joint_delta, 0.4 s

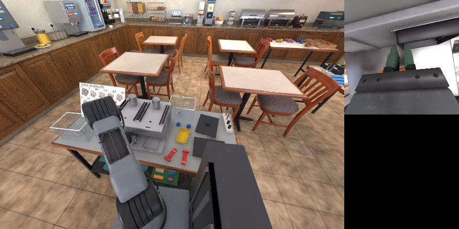R joints 51 47 117 -123 32 163, 289 -423 793, -4 -67 -74, 100 -8 2, 15. Torso joints 497. Base. Head -83 43. Camera -50 84 1530, 9 -73 -68, -99 -12 0

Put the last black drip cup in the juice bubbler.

R494470513533490468500
